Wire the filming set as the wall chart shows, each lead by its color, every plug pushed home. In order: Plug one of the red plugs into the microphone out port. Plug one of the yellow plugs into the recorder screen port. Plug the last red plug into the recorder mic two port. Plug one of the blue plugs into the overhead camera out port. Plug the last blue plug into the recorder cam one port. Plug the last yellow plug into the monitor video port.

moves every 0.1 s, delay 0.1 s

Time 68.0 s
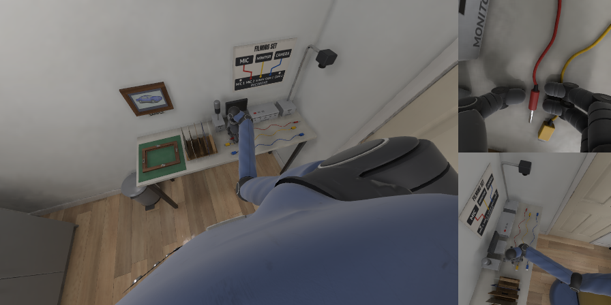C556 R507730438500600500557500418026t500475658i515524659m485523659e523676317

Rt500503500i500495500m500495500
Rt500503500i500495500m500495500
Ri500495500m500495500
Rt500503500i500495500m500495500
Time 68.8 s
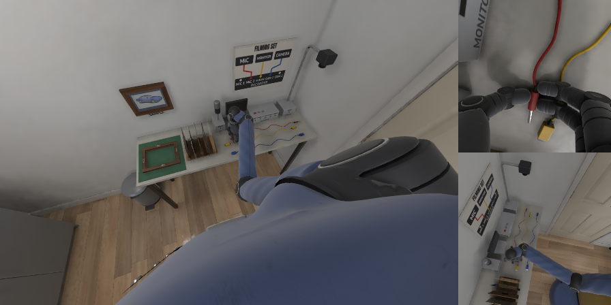C556 R508729438500600500557500418008t500483659i515513660m485513660e522676317

Rt500504497i500497498m500497498
Rt500504498
hold
hold
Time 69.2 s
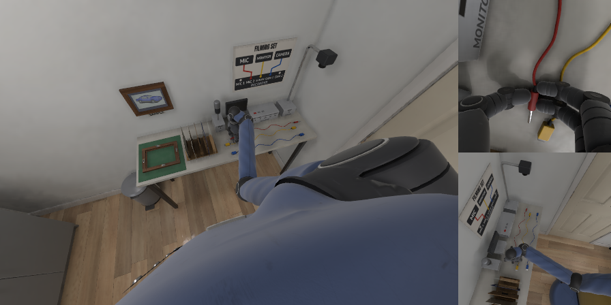C556 R508729438500600500557500418007t500483658i515512660m485513660e522676317

hold
R500496499
R500493499
R499490499
R499489499
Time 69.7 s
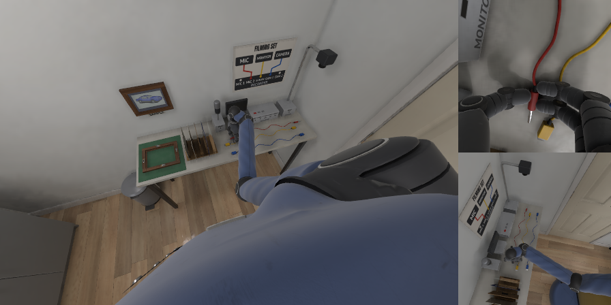C556 R508728438500600500557500418007t500483658i515512660m485513660e521675317

R500489499
R500489499
R500489499
R500490499
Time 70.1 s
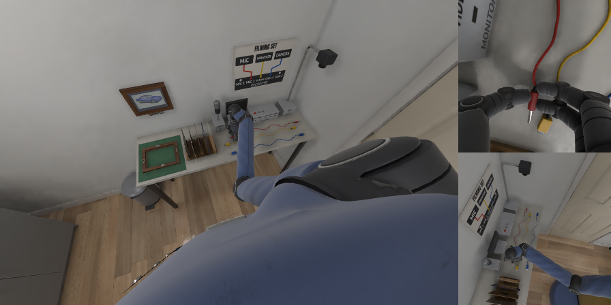C556 R508725438500600500557500418007t500483658i515512660m485513660e519675317

R500493499
hold
hold
hold
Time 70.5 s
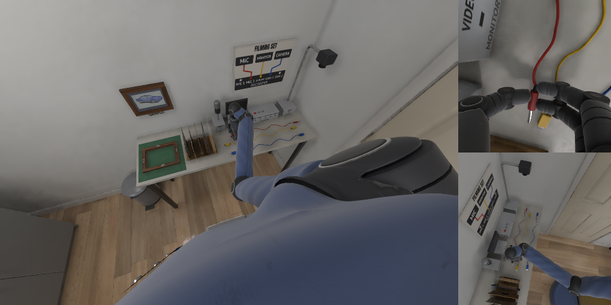C556 R508722438500600500557500418007t500483658i515512660m485513660e517674317

hold
R498496497500503500500t500505498i500496499m500496499
R496493496499507500500t500509496i500493497m500493497
R494489494498514499500t500514492i500489494m500489494
R493487494498519499500t500514492i500488494m500488494
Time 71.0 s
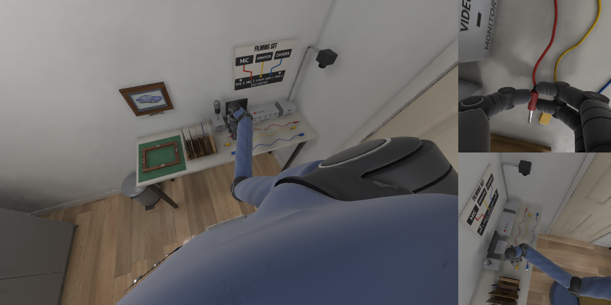C556 R507721437500600499551499414006t500484658i515512660m485513660e516674316

R492487493498523499500t500514492
R492488494497526499500m500488494
R492490494496527499500
R491491495497526500500m500487494
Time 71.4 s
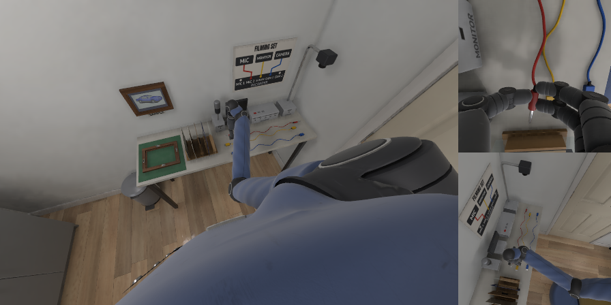C556 R503716435500600494514494401005t500485658i515511660m485512660e513674316

R491492495497526500500
R491492495497526501500
R490493495497527501500
R489495495497526501500
